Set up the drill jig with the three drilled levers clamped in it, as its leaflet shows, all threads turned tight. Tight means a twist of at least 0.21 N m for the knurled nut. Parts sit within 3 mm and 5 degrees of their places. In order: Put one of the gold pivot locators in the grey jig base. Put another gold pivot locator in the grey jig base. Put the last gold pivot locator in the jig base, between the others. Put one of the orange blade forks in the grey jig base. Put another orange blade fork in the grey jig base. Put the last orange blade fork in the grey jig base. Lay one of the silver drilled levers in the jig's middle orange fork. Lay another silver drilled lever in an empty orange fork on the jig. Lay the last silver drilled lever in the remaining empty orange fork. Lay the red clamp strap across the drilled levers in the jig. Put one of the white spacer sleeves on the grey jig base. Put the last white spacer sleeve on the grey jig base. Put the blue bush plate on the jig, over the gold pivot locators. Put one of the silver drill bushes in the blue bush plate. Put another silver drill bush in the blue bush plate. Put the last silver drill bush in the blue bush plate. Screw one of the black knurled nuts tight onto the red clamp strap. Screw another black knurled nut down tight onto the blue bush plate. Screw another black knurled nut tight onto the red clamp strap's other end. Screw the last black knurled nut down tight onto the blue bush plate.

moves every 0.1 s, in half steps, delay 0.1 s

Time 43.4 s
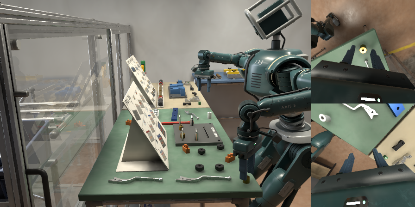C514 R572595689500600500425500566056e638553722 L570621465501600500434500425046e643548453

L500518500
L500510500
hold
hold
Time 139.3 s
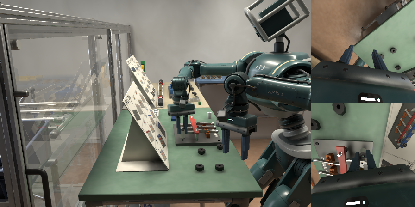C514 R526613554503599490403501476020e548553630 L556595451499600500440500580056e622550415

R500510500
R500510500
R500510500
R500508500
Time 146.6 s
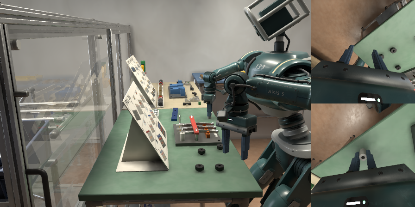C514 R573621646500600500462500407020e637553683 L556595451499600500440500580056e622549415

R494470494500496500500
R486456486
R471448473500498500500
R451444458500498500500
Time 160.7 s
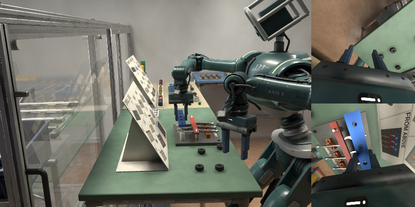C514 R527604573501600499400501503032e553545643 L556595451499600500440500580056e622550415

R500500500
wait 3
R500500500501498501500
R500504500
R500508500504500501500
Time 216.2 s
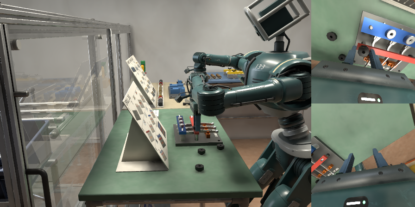C514 R560595651501600500544500590057e626552685 L543608553499600501487499599039e543559477

L500500500500378500500
L500500500500378500500
L500500500500380500500e500502503
L500500500500380500500
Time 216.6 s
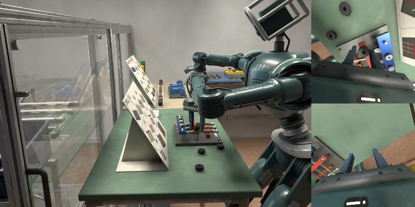C514 R560595651500600500544500590057e626552685 L543608553499600500415499553039e544561478

L500500500500378500500
L500500500500378500500
L500502500501378501500
L500502500501378501500
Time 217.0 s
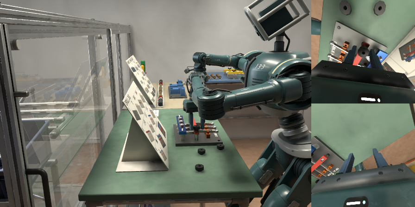C514 R560595651500600500544500590057e626552685 L543608554500600500405499468039e544562478

L500500500500378500500
L500500500501380499500e501506501
L500500500501380499500
L500500500500380500500e499490499
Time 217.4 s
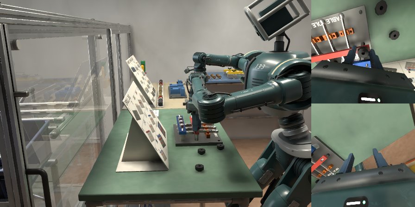C514 R560595651500600500544500590057e626552685 L543608554500600500464500407039e544565479

L500500500500378500500e497482497
L500498500500378500500
L501500499500378500500
L500500500500384500500
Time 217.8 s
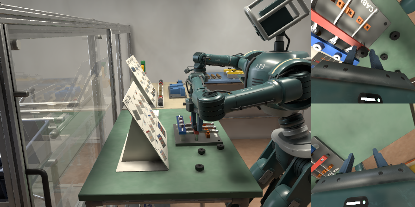C514 R560595651501600500544500590057e626552685 L543608554500600500549500413039e544563478

L500500500501404501500
L500500500501428501500
L500500500500460500500
hold
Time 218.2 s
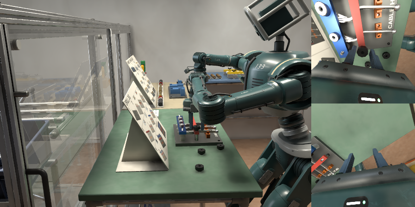C514 R560595651501600500544500590057e626552685 L543608553500600501594501465039e544566478

hold
L500500500500502500461
hold
hold
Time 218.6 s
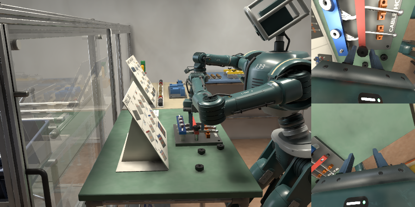C514 R560595651500600500544500590057e626552685 L543608554500600501595500470038e544566479

hold
hold
L503500500500518500500
L503500500500548500500
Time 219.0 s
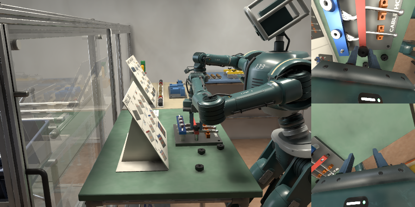C514 R560595651501600500544500590057e626552685 L542608554500600501595501470028e544566479

L503500500500582500500
L503500500500606500500e499486496
L503500500500618500500
L504500499500622500500
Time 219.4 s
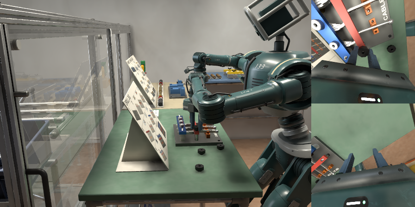C514 R560595651501600500544500590057e626551685 L542608554500600501568501427028e544565478

L504500499500624500500
L503500500500624500500
L503500500500624500500e497482500
L503500500500624500500
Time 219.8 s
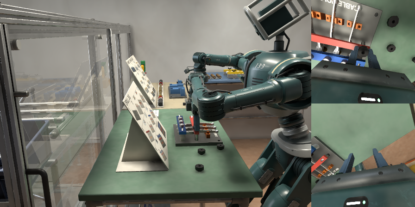C514 R560595651501600500544500590057e626551685 L542608554500600501488501401028e544563478

L504500499500624500500
L504500499500624500500
L504500499500624500500
L503500500500624500500
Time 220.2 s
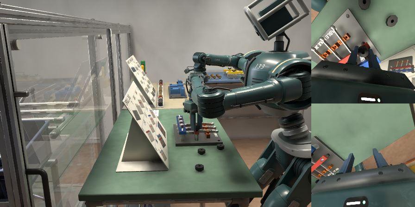C514 R560595651501600500544500590057e626552685 L542608554500600501416500446028e544560478

L503500500500624500500
L503500500500624500500e499486499
L503500500500624500500
L504500499500622500500
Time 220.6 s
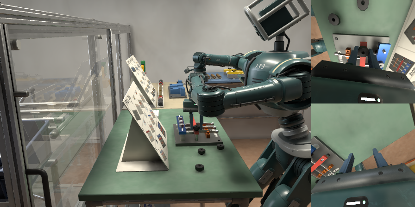C514 R560595651501600500544500590057e626552685 L542608554500600501405500531028e543559478

L503500500500622500500
L503500500500624500500
L503500500500624500500
L503500500500624500500e500492497
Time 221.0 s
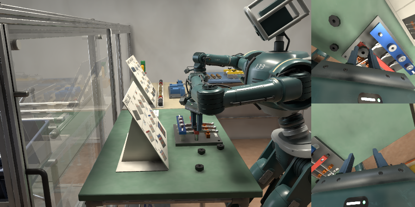C514 R560595651501600500544500590057e626552685 L542608554500600500462500593028e543558478

L503500500500624500500
L503500500500624500500
L503500500500624500500
L503500500500624500500
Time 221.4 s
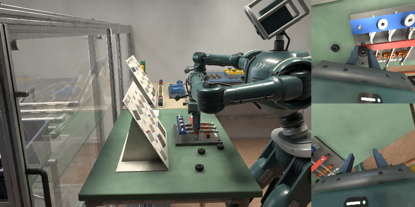C514 R560595651501600500544500590057e626551685 L542608554500600500548500588028e543557478

L503500500500610500500
L503500500500588500500e500494497
L503500500500556500500
L503500500500526500500
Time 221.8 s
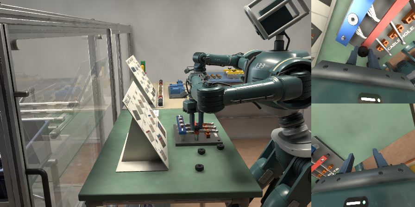C514 R560595651501600500544500590057e626551685 L542608554500600500595500530028e543556478

hold
hold
L503500500500502500510
hold
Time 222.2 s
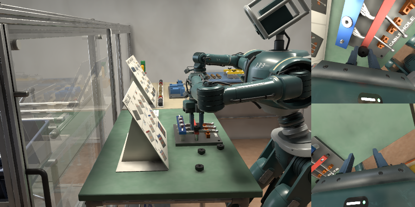C514 R560595651501600500544500590057e626550685 L542608554500600500598500520028e543556478

hold
hold
L500500500500492500500
L500500500500466500500
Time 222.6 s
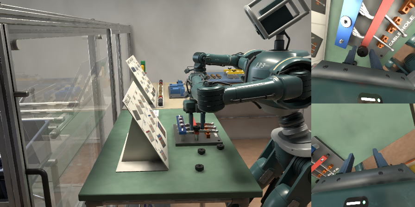C514 R560595651501600500544500590057e626550685 L543608554500600500598500519038e543556478

L500500500500436500500
L500500500500408500500
L500500500500388500500
L500500500500380500500
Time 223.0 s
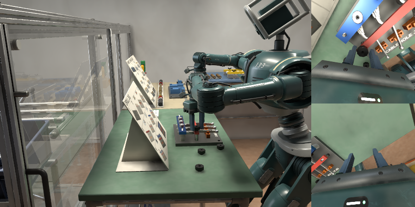C514 R560595651500600500544500590057e626550685 L543608554500600500582500557038e543557478

L500500500500378500500e500502500
L500500500500378500500
L499500499500378500500
L499500499501380501500
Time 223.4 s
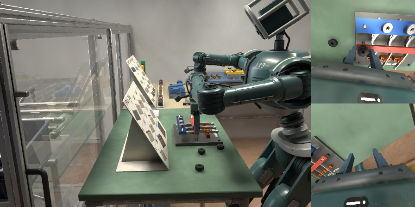C514 R560595651500600500544500590057e626550685 L543608554500600500509500600038e543558478

L500500500501380501500
L501500501500378500500
L500500500500378500500e500504503
L500500500500380500500
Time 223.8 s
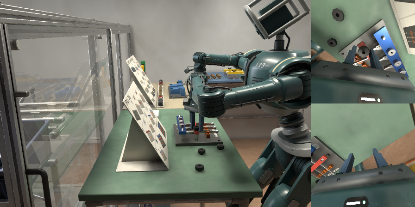C514 R560595651500600500544500590057e626550685 L543608554499600501429499570038e544560478

L500500500500380500500
L500500500501378499500
L500500500500378500500
L500500500500378500500e501510501
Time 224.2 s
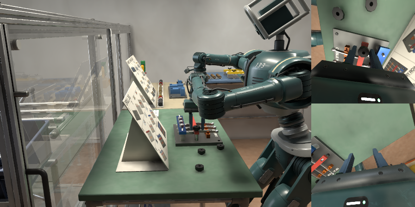C514 R560595651501600500544500590057e626551685 L543608554499600501400499491038e544562478

L500502500500378500500
L499502499500378500500
L500500500500380500500e501510501
L500500500501380501500
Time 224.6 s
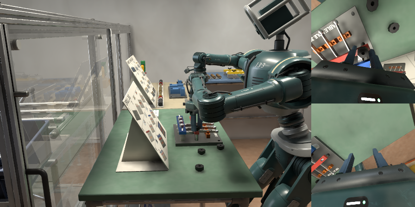C514 R560595651500600500544500590057e626550685 L543609553500600500444500417038e544565478

L500500500500378500500e500500497
L500500500500378500500e497486497
L500498500500378500500
L501500499501380501500
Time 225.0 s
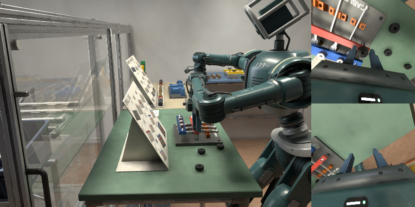C514 R560595651501600500544500590057e626551685 L542609553500600500528500404038e544564479

L500500500501384501500e501506499
L500500500500402500500
L500500500500428500500
L500502500500462500500
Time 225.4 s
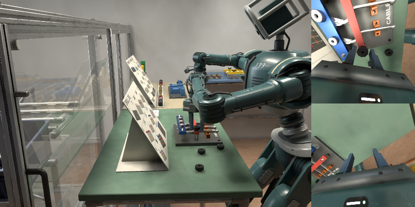C514 R560595651500600500544500590057e626551685 L543608553500600500589500454038e544565478

L500500500
hold
hold
L500500500500500500461
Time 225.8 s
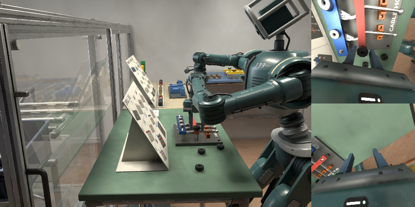C514 R560595651500600500544500590057e626551685 L543609553500600500595500469038e545566479

hold
hold
hold
L503500500501508499500
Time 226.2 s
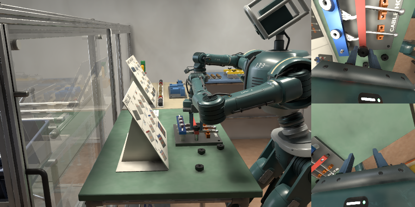C514 R560595651501600500544500590057e626551685 L542609554500600500595500470030e545566479

L503500500501534499500
L503500500500564500500
L503500500499594499500
L503500500499614499500
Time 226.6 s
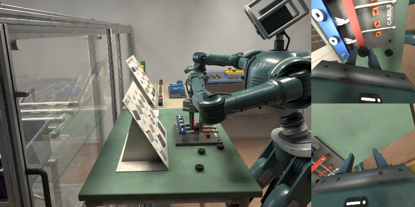C514 R560595651501600500544500590057e626551685 L542609554500600501581501442030e544566478

L504500499499622499500
L504500499499622499500e497482500
L504500499499622499500
L504500499499624499500
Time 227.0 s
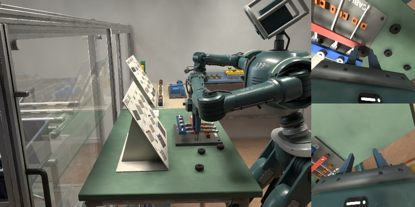C514 R560595651501600500544500590057e626551685 L542609554500600501509501400030e544563478

L504500499499624499500
L504500499497624500500
L504500499497622500500
L503500497497622500500e497482503
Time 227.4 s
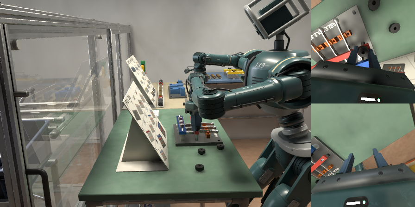C514 R560595651501600500544500590057e626550685 L542609554500600501429500429030e544561478

L503500497497624500500
L503500497497624500500
L503500497497622500500
L503500497499622501500
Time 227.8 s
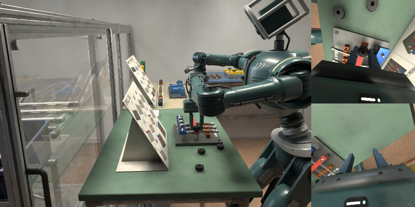C514 R560595651501600500544500590057e626551685 L542609554500600501400500509030e544559478

L503500497499622501500
L503500497499624501500e499484501
L501500499499624501500
L501500499499624501500
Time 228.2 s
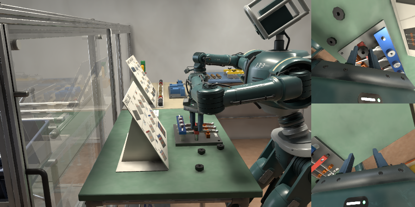C514 R560595651501600500544500590057e626551685 L542609554500600500443500582030e543557478

L501500499500622500500
L501500499500622500500
L501500499500622500500
L501500499500622500500
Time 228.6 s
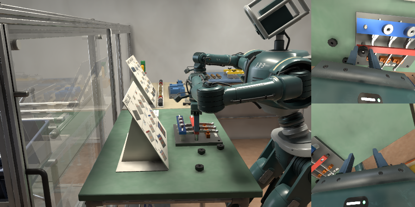C514 R560595651501600500544500590057e626551685 L542609554500600500527500596030e543556478

L501500499500622500500e500492500
L503500500500616500500
L503500500500598500500
L503500500500572500500
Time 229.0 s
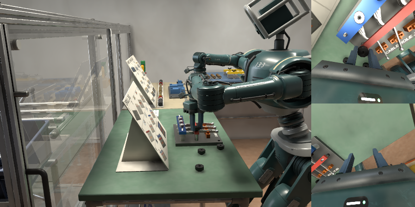C514 R560595651501600500544500590057e626550685 L542609553500600501590500544030e543555477

L503500500500540500500
hold
hold
L500500500
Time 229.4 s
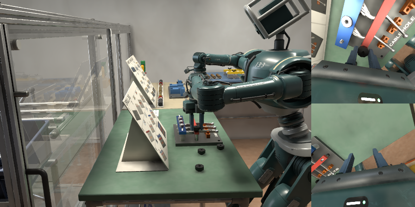C514 R560595651501600500544500590057e626550684 L542609553500600501598500520030e543555477

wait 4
L500500500500500500510
L500500500500500500509
hold
hold
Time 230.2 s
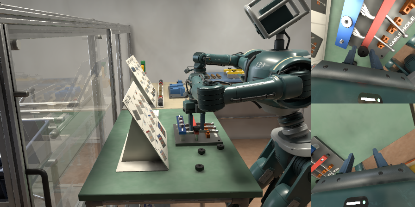C514 R560595651501600500544500590057e626550684 L542609553500600501598500520039e543555477

L500500500500486500500
L503500500500458500500
L503500500500426500500
L500500500500402500500
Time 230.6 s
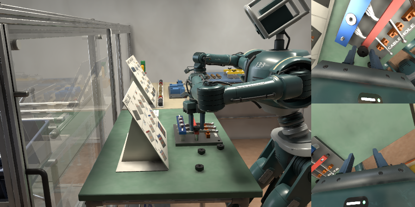C514 R560595651501600500544500590057e626550684 L543609553500600501592500539039e543555477

L500500500500388500500
L500500500501380499500e501506499
L501500501501380499500
L500500500500380500500
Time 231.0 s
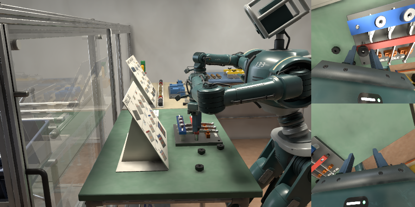C514 R560595651500600500544500590057e626550684 L543609553500600501535499594039e544557477

L500502500499380499500e500506500
L500500500500380500500
L500500500500380500500
L500500500500380500500
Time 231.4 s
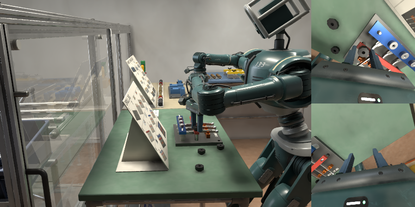C514 R560595651501600500544500590057e626550684 L543609554500600501451499587039e544558477

L500500500501380499500e500504500
L500500500501380499500
L500500500500380500500
L500498500500380500500
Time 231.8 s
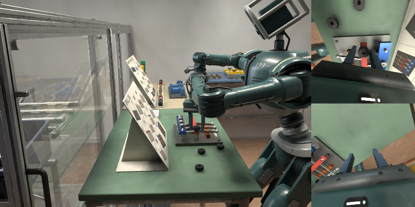C514 R560595651500600500544500590057e626551685 L543609554500600502402500519039e544560477

L500500500500380500500
L500502500501380499500
L500500500501380499500
L500500500500380500500
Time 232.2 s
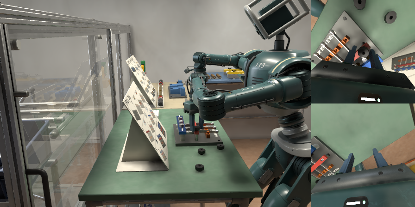C514 R560595651500600500544500590057e626551685 L543609554499600501422500437039e544563478

L500500500500382500500e501506504
L500500500500382500500
L499500499500380500500
L500502500501380499500
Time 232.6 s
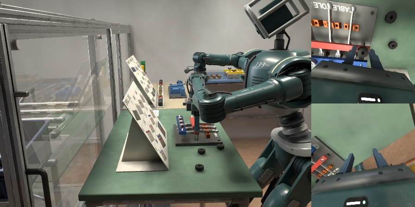C514 R560595651501600500544500590057e626550685 L543609554499600501497501400039e544564478

L500500500501390499500e500500500
L500500500500410500500e496480499
L500500500500438500500
L500500500500470500500
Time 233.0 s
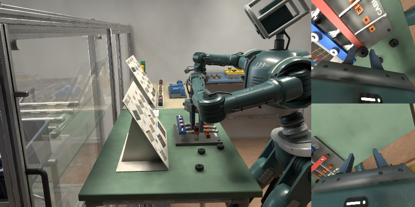C514 R560595651501600500544500590057e626550684 L543609554499600500564501423039e544565478

hold
hold
L500500500500500500461
hold
hold
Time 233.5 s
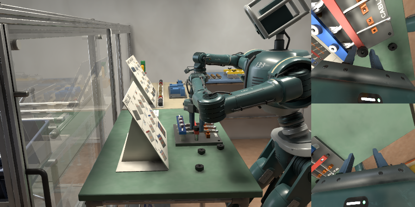C514 R560595651500600500544500590057e626550684 L543609554499600500570501428039e544564478

hold
L501500499500504500500
L501500499500528500500
L501500499500558500500
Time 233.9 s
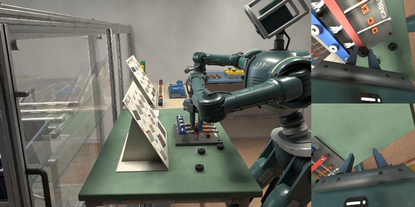C514 R560595651501600500544500590057e626550684 L542609554499600500569501428029e544564478

L501500499500586500500
L501500499499606499500e497482497
L501500499499616499500
L501500499499618499500
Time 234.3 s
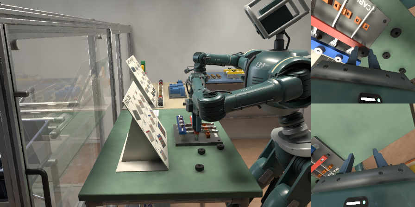C514 R560595651501600500544500590057e626550685 L542609554499600501520501402029e544563478

L501500499499618499500
L501500499497618500500
L501500499497616500500
L501500499497616500500e497482503
